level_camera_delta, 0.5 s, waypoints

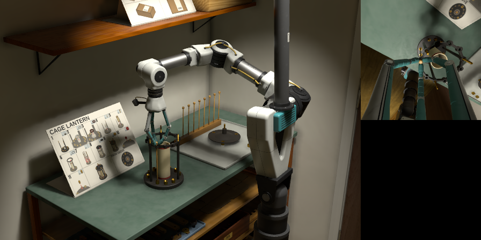R -99 892 1907, 1 100 1, 61 -1 79, 10, tips 0 -12 199, 10 6 200, -9 5 200. Base. Camera 1108, 0 38 92, 100 0 0

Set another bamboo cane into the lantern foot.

R501480504500500500513t500494500i506504500m494503499 B500500500
